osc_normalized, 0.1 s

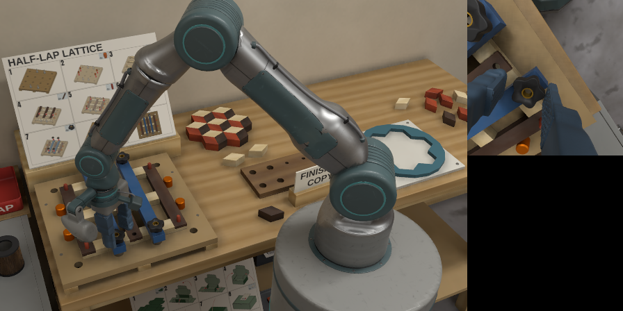R 324 446 97, 0 0 -100, -62 79 0, 48. Base. Camera -655 604 1077, 72 -34 -60, -41 -91 2

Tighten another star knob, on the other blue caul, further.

[0.000, 0.000, 0.000, 0.000, 0.000, 0.000, -0.07, 0.000, 0.000, 0.000]
